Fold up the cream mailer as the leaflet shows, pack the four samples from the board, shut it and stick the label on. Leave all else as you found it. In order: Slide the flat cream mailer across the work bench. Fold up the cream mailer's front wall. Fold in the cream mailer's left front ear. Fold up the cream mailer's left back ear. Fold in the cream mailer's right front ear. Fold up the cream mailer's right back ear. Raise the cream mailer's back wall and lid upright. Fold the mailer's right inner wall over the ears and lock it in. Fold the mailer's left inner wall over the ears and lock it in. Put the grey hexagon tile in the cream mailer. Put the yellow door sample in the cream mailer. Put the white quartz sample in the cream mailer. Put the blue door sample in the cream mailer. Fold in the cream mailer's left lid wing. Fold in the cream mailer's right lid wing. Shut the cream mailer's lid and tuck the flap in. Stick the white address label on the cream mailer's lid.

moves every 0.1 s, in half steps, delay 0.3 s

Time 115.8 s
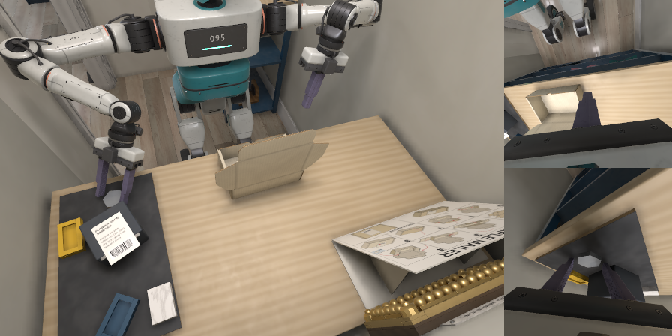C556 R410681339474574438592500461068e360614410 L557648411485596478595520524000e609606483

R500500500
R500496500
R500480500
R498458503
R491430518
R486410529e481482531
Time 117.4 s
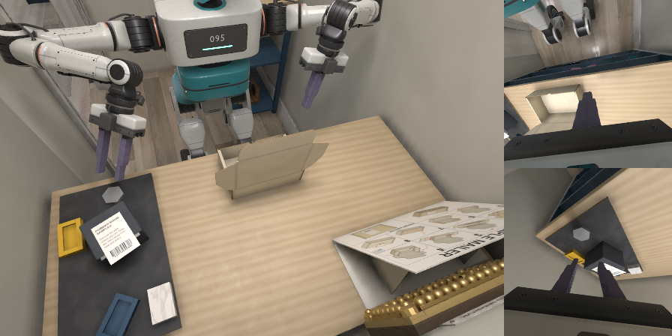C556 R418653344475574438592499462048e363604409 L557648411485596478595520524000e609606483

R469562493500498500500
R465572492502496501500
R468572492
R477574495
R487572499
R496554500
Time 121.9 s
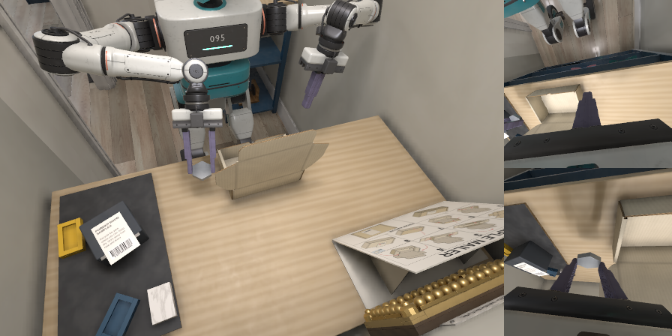C556 R481659352506576435599500510052e403593389 L557648411485596478595520524000e609606483

R606506523498480499500
R605508525498486499500
R605506525
R605504525
R594506523
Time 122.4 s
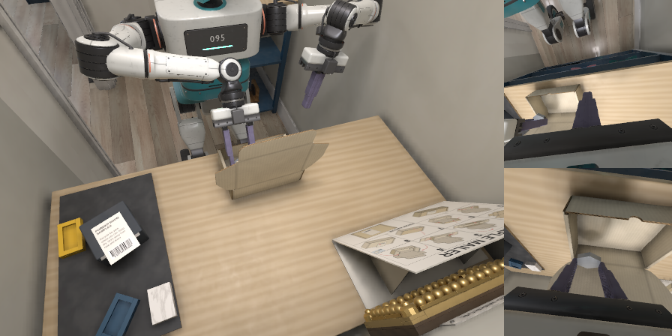C556 R511661359519575437595501530052e426594387 L557648411485596478595520524000e609606483

R555502513
R517500503499498497500
hold
hold
hold
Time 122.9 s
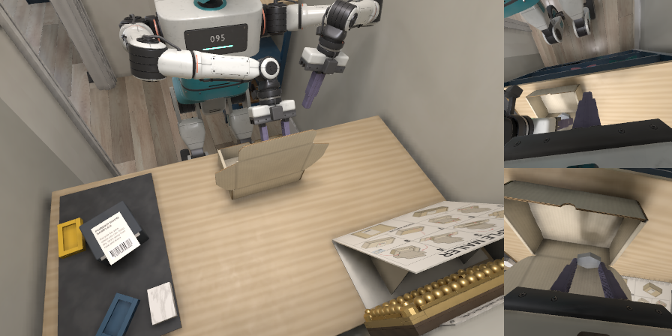C556 R536663365521575437595501532052e450597392 L558648411485596478595520524000e609606483

hold
hold
R500498500
hold
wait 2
R499522497
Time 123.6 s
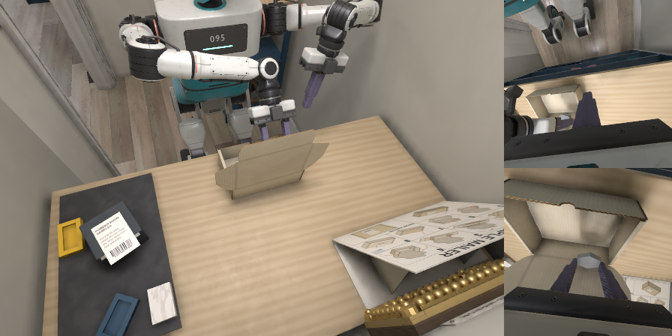C556 R535662365522574437594500533052e449598391 L557648411485596478595521524000e609606483

R499544497
R499554497
R500552500
R500552500
R500550500
R500538500
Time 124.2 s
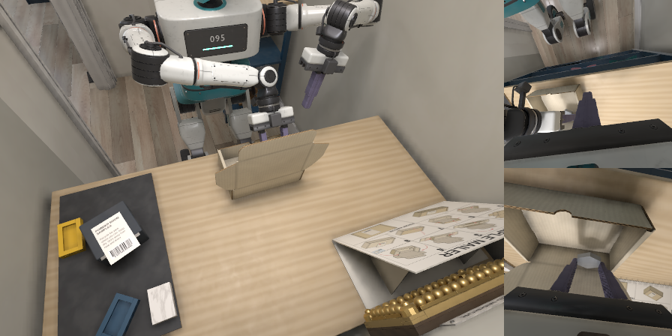C556 R535670364522574437595500533052e450601390 L557648411485596478595521524000e609606483

R500524500500500500511
R500512500
hold
hold
hold
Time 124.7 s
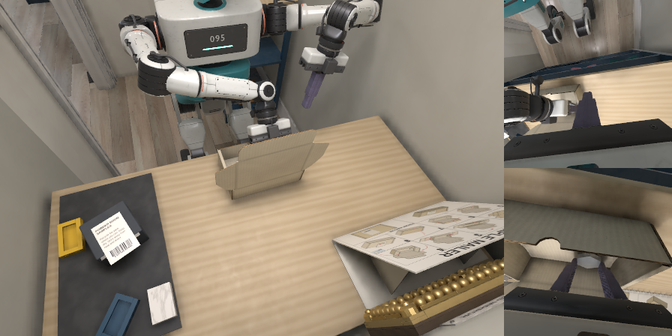C556 R535682364522574437595500533052e452607390 L557648411485596478595520524000e609606483

hold
R500494500
R500472500
R497444501
R486416508
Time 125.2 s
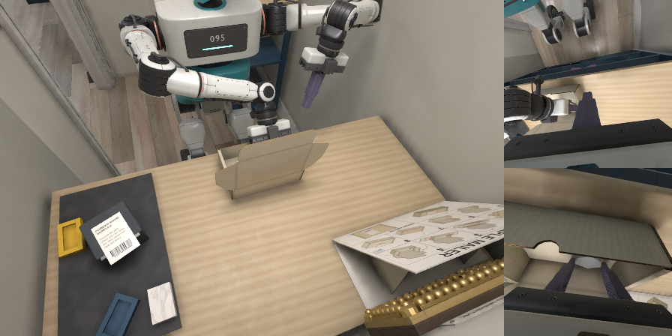C556 R535682364522574437595500533063e452608390 L557648411485596478595520524000e609606483

R467404515502500501500
R432430514506500501500
R398466512512500503507
R382484511520500505500
R379490512528500508500
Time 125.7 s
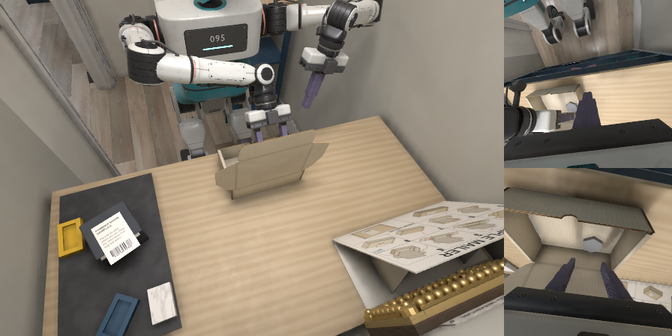C556 R532665366522575437594500533063e446598390 L557648411485596478595521524000e609606483

R379490512530500509500
R378492511530500509500
R378492511531500510500
R378492511531500510500
R377492513531500510500e397516530
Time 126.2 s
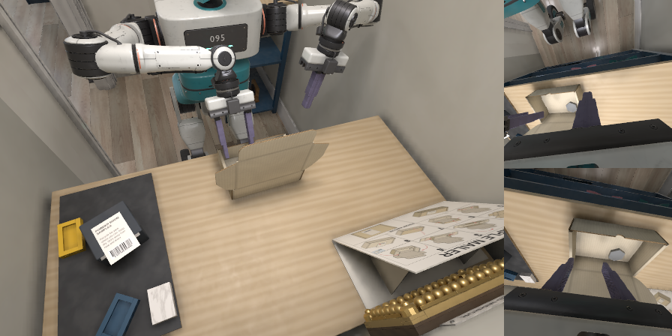C556 R501658370519586453594497533070e415594387 L557648411485596478595521524000e609606483

R387492512530502509500e409514533
R429496508518502504500
R476500501508500503500
R497504501502500504500
R500502500
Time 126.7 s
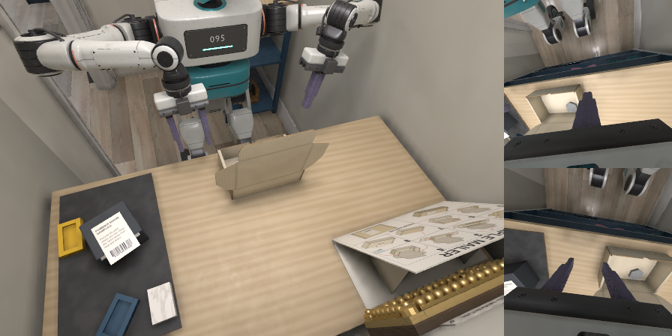C556 R468655373513597479594495533070e385598393 L557648411485596478595521524000e609606483

B501500500
B510500500
B524500500
B536500500
B540500500
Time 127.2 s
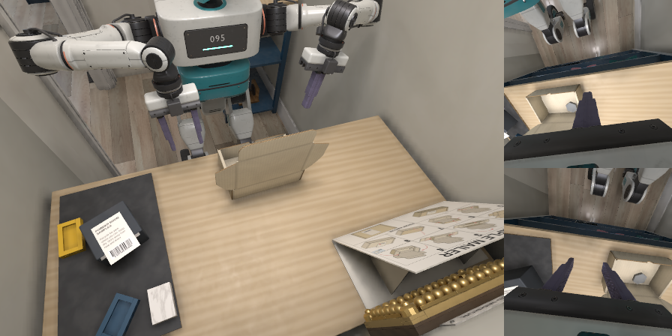C556 R465655374512598482594495533070e384599394 L557648411485596478595521524000e610606483

B532500500
B516500500
hold
hold
hold
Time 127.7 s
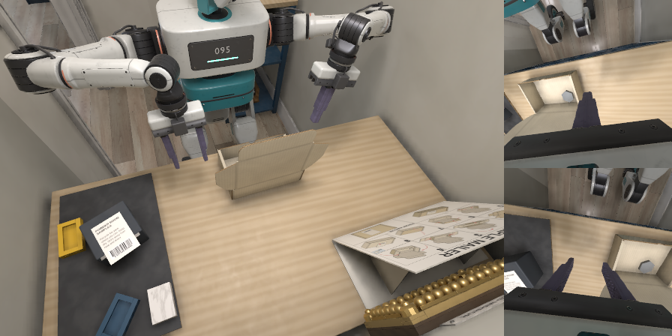C556 R471656357511598482594495532070e389599378 L563648394485596478595521524000e615606467

hold
hold
R455506474504524500500
R411512449509550501540
R396516440510558499540
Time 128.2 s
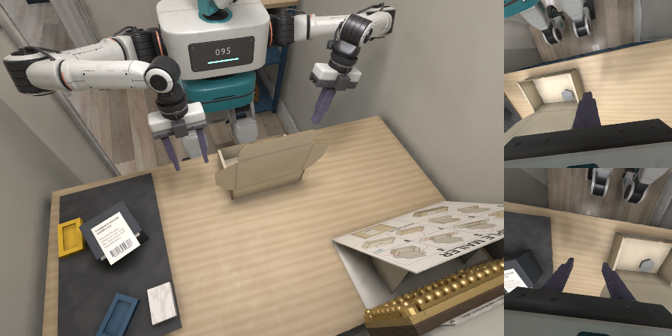C556 R471656357511598482594495532070e389599377 L563648394485596478595520524000e615606466

R396514440507558500540
R398514441506558501540e460514527
R398512441505558503533e469510523
R396512440505558503500e478512517
R398514441505558503500e483512513
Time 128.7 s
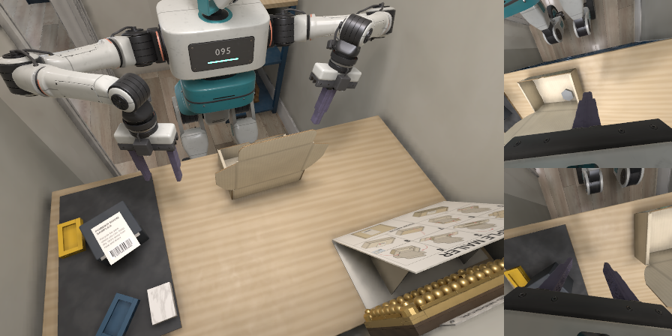C556 R449658345505599486599494492087e378605383 L563648394485596478595521524000e615606466

R398514441502558504500e488508509
R398514441501558506500
R398514441500558507500
R398514441499558506500
R399514442497550505500
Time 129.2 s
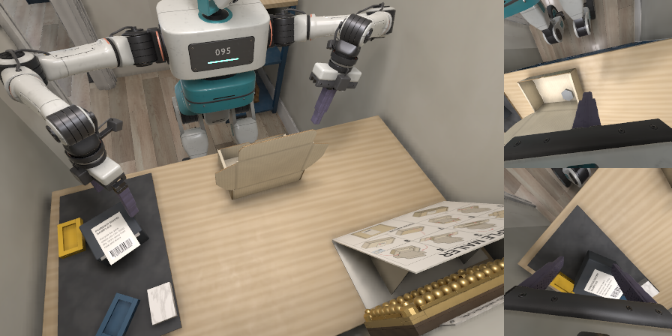C556 R421662328497600491579497439120e371607388 L563648394485596478595521524000e615606466

R405514445496538507500
R440512465499522506500
R482502487
hold
hold
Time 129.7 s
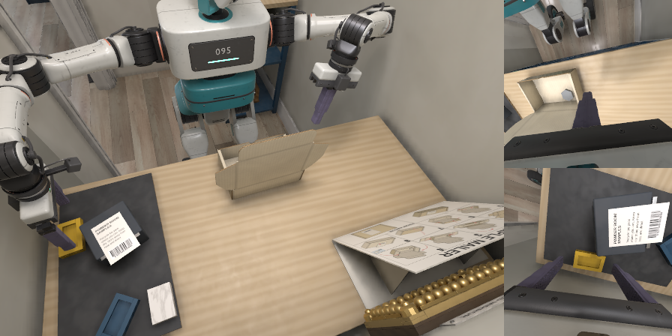C556 R392666313489599495541500409120e373609386 L563648394485596478595521524000e615606466

hold
hold
R503498499
hold
hold
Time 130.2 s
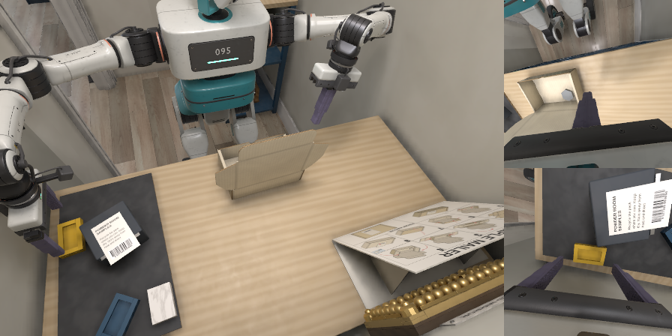C556 R390666311487599495538500408120e374609385 L563648394485596478595521524000e615606466

R502500501
hold
hold
R501526498
R504552498500498500500
R502562497
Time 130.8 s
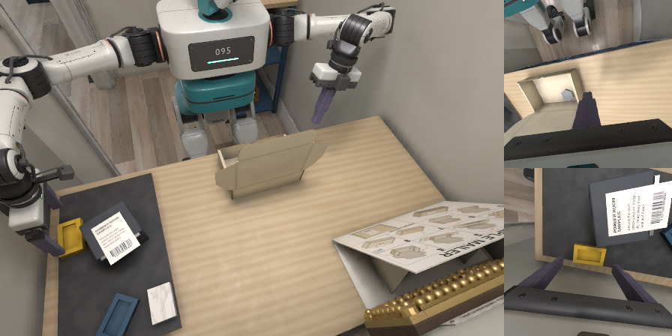C556 R390666311487599495538500408120e374609385 L563648394485596478595521524000e615606466

R501558498e497512501
R500546500
R500528500498500499469
R502514501
hold
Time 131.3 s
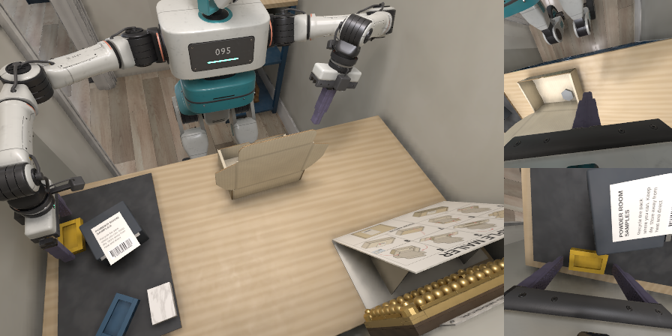C556 R391679311487599495539500408120e373613385 L563648394485596478595520524000e615606466

hold
hold
hold
hold
hold
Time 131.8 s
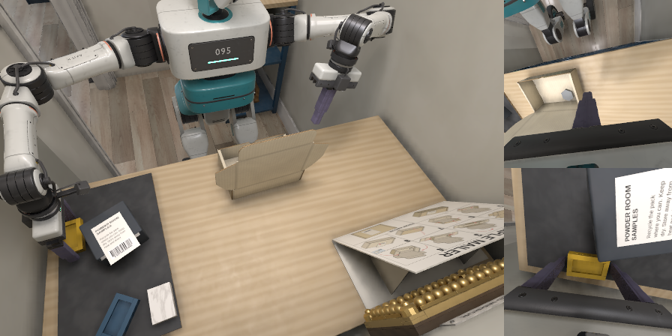C556 R391683311487599494539499408101e373614385 L563648394485596478595521524000e615606466

hold
R500500500500500500490
R500496500
R500480500
R501456498
R501422498
R503398502
R525400513
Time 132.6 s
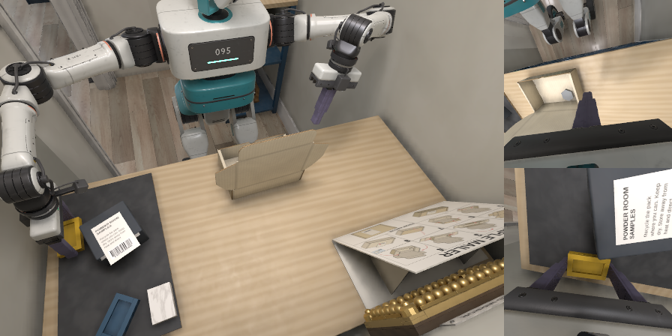C556 R391680311487599494539499408094e373614385 L563648394485596478595520524000e615606466

R550420526502500501500
R578458541e509476501
R595492552500498500500
R602506556503484499500
R604508556504468498500
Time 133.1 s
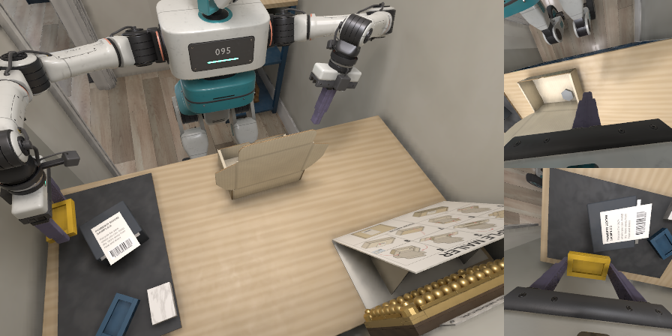C556 R399656315487599494539499408094e375606385 L563648394485596478595520524000e615606466

R607510555505458496500
R606510557505452496500
R606508557503450495500e527488484
R606508557502450497500e533486481
R606508557502450497500e544488475
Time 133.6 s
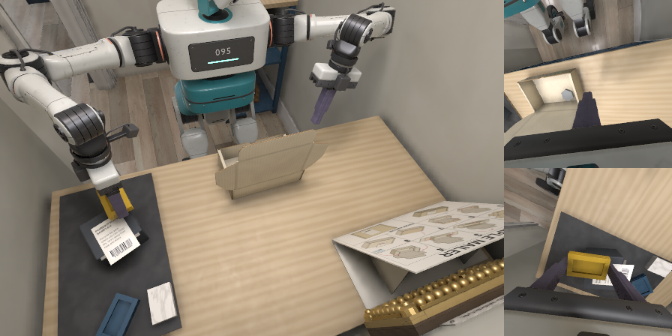C556 R428657330489599493561501421094e378604383 L563648394485596478595520524000e615606466

R606510557502452497500e549490474
R607508555501452498500e556486474
R605506554501450498500
R604506556499450497500
R604508556498450499500
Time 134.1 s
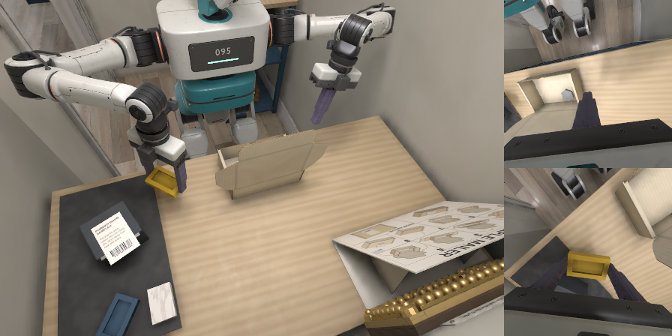C556 R457660345495599490591500458094e388601377 L563648394485596478595520524000e615606466

R604506556498450499500
R604506556498452499500e582490485
R603506557497452498500e588490491
R603506557497454498500e592494496
R604506556498472499500e599494503
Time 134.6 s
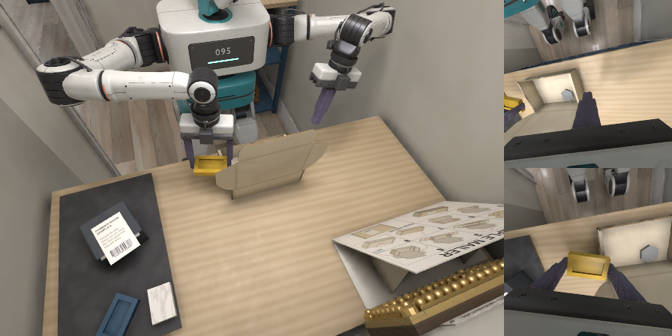C556 R487661361501599488600500506094e409598370 L563648394485596478595520524000e615606466

R604504556498490499500
R604504556
R595504552
R556504530
R518502509
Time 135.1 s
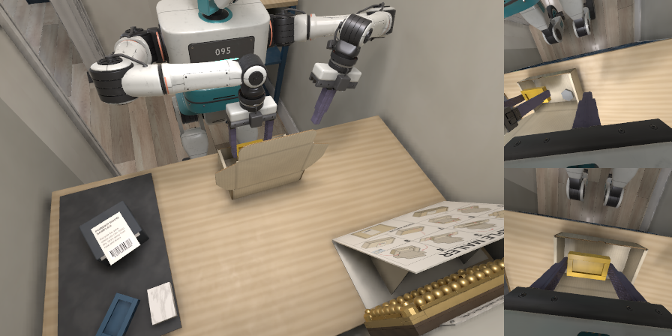C556 R516663376504599487595501532094e437596370 L563648394485596478595520524000e615606466

hold
hold
hold
hold
R497500498
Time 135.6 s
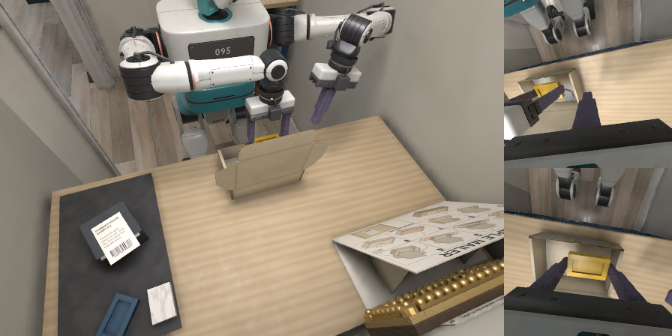C556 R526664382505599486595500532094e450596373 L563648394485596478595520524000e615606466

hold
hold
hold
R500522500
R500544500
R500552500
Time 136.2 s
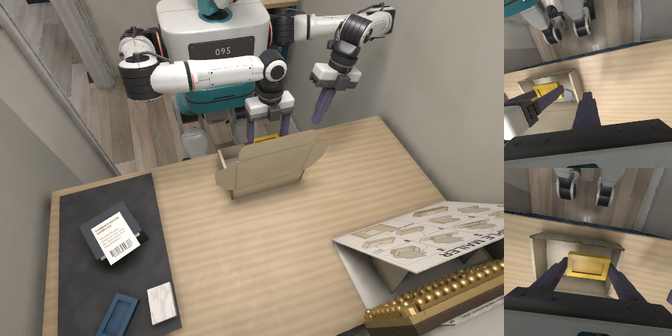C556 R526664382505599486595500532094e450596373 L563648394485596478595521524000e615606466

R500552500
R500552500
R500550500
R500538500
R500524500500500500510
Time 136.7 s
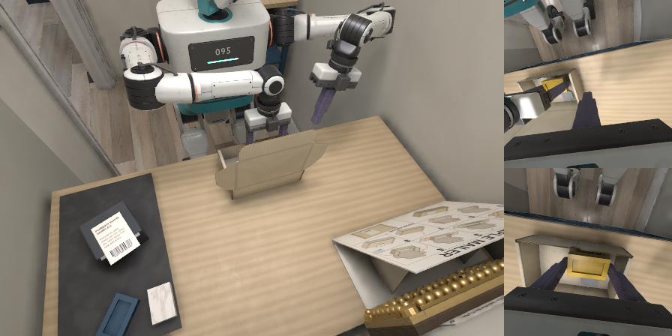C556 R526676382504599486595500532094e451601372 L563648394485596478595521524000e615606466

R500512500
hold
hold
R500494500
R500470500
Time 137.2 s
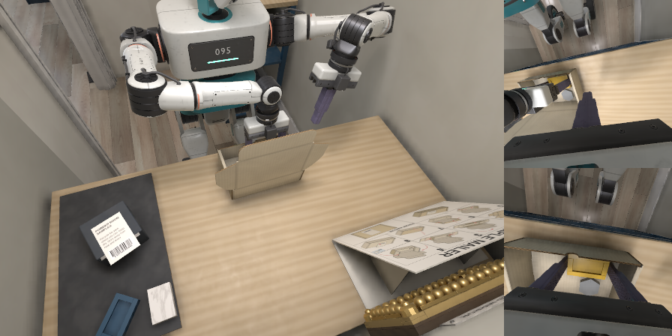C556 R526684382505599486595500532104e451606371 L563648394485596478595520524000e615606466

R498440499
R489412491
R471398482e462448504
R435426464e427462492
R403464451500504500500e397486483
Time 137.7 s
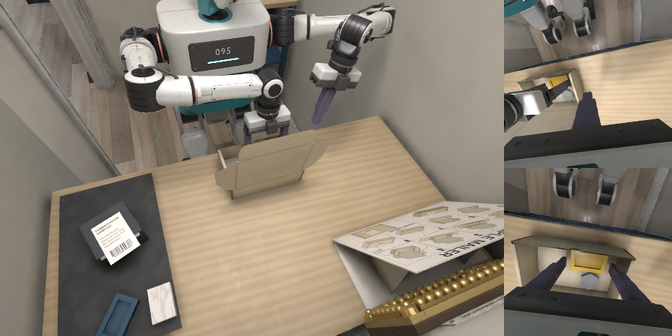C556 R525675381505599486595500532104e450603371 L563648394485596478595521524000e615606466

R398488448500526496500e391498486
R406496453500548493474e400498494
R412498457499562490500
R416498457499570487500
R416496457499572487500
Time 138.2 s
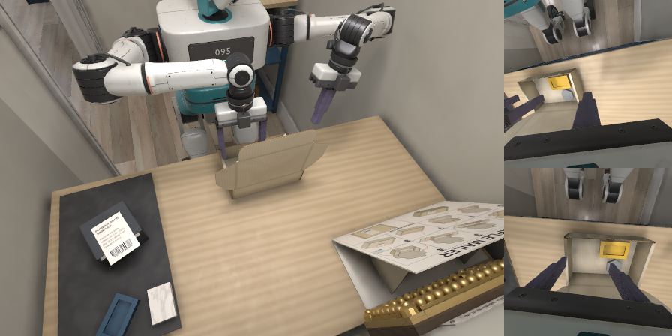C556 R504661370506599485598497519104e429595369 L563648394485596478595521524000e615607466

R418496458499570487500
R421498453500570486500
R425498446501570484500e425510526
R440500434501568484500
R457502421499568483500
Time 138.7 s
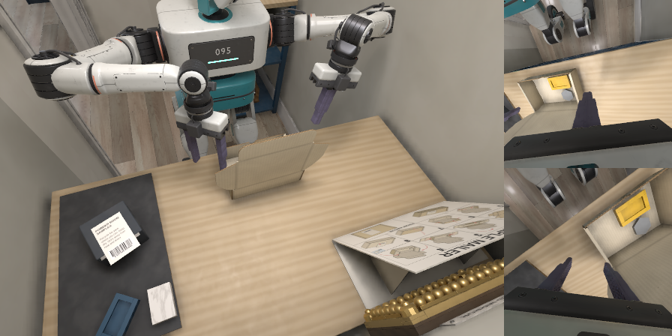C556 R481660359507598480588484455078e403597372 L563648394485596478595521524000e615606466

R472506412500570481500
R483506409500570481500
R489506408500568481500
R490508407499568478500e512506491
R490508407499568478500e511504493
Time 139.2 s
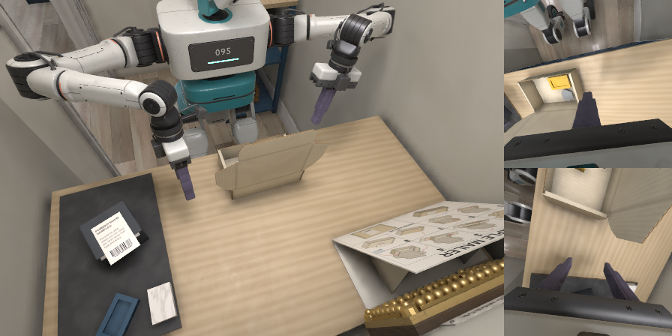C556 R467660338509596475536473411078e389601376 L563648394485596478595521524000e615606466

R489506408500566477500
R489506408500566477500
R492504408499568476500
R492506408500568474500
R493506406501566472500
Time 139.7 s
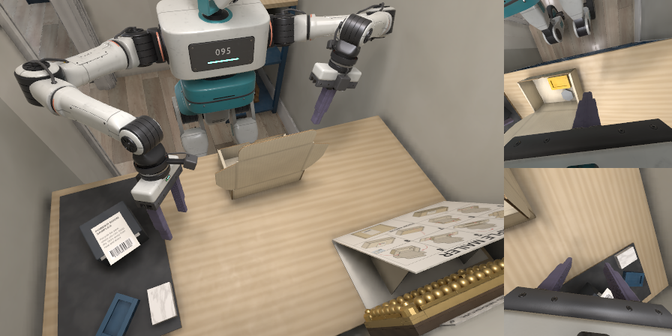C556 R464662312511595470469474409078e393603374 L563648394485596478595520524000e615606466

R491506405501564472500
R491506409501562475500
R493504420500546481500
R497502430497526489500
R496502434498516492500
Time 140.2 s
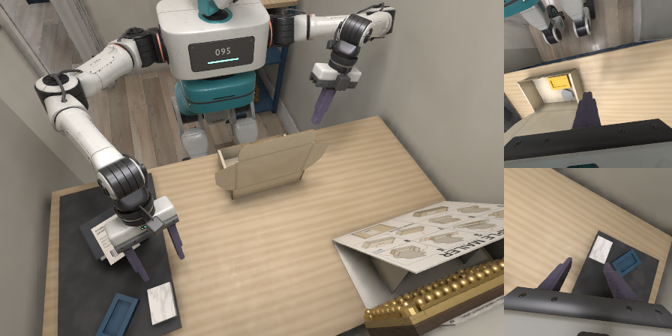C556 R460664286513593464416491447078e403608369 L563648394485596478595520524000e615606466

R498502450499512494500
R500502477
hold
hold
hold
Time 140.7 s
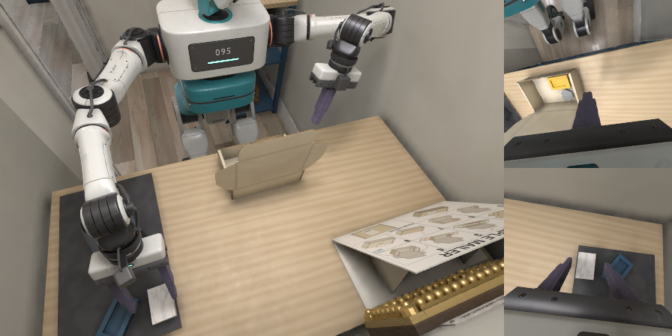C556 R458666270513592462405500468078e421612365 L563648394485596478595520524000e615606466

hold
R502500501
hold
R502500501
hold
hold
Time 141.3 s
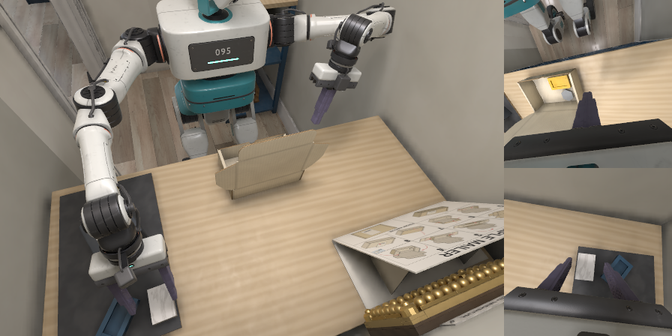C556 R459665269513591461405500467078e422612365 L563648394485596478595520524000e615606466

hold
R502526501500498500500
R503552502
R503564499500498500500
R503558499
R502544501
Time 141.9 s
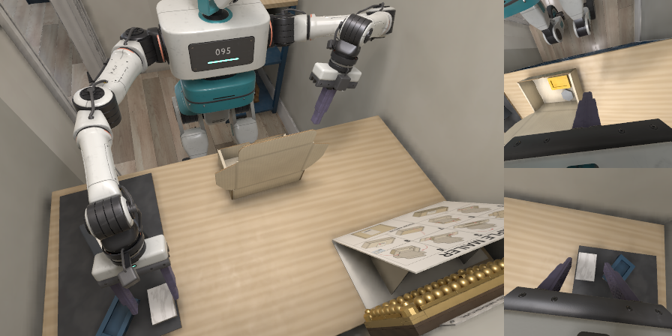C556 R459669270513591461406500467078e421613365 L563648394485596478595521524000e615606466

R500530500500500500470
hold
R500504500
hold
hold
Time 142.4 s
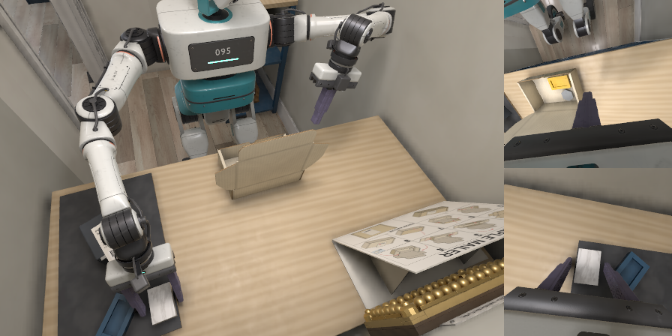C556 R459682270514591462406500466077e420619364 L563648394485596478595521524000e615606466

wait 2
R500500500500500500490
R500496500
R500480500
R501458506
R506440528498500499500
R508432555
R513448581498500499500e418454522
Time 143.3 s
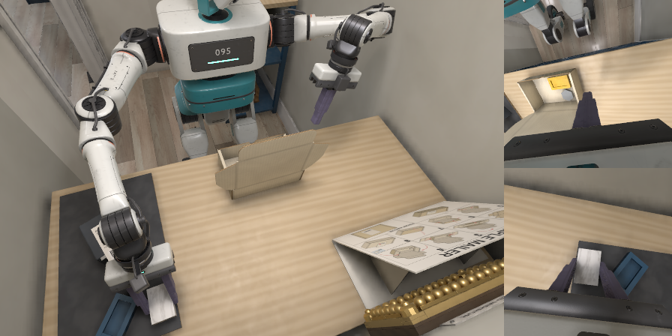C556 R459679270514591462406500466054e420619364 L563648394485596478595520524000e615606466

R520472600
R524486609503500499500
R524484609
R525484607504500500500
R525486607
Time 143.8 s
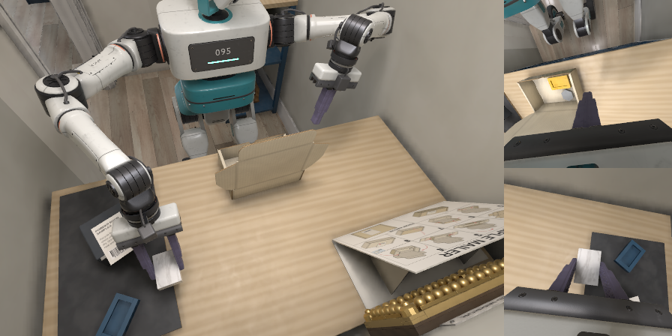C556 R464667290514590460406499466054e402608369 L563648394485596478595521524000e615606466

R525486607
R523484606e484478514
R523484606e491476511
R525484607503502499500e500478507
R529486605e512478503
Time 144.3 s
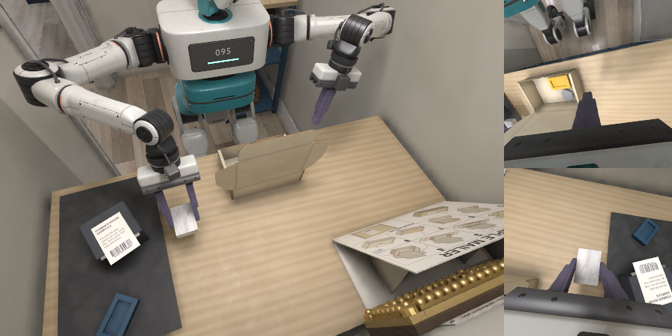C556 R470663319514591461406500466054e392604374 L563648394485596478595521524000e615606466

R538488602e528476496
R557496590e555472487
R577502574
R593508555
R599512541500500500500
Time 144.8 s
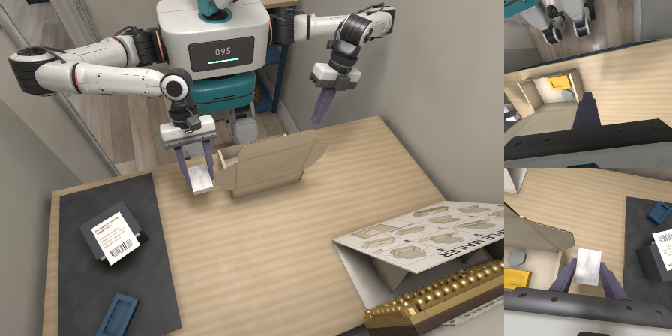C556 R479659348514591461405500467054e393597376 L563648394485596478595520524000e615606466

R603514536
R596514531e603494498
R558508520e560496502
R519502507e516500501
R500498500e497500501
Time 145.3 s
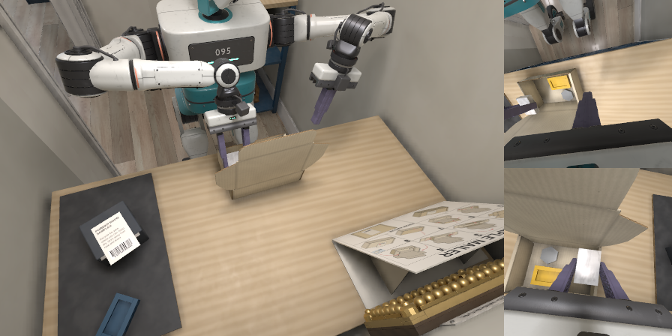C556 R505662361512591461405499468054e421592370 L563648394485596478595520524000e615606466

hold
R500502500
R501520498
R500542496
R500552496
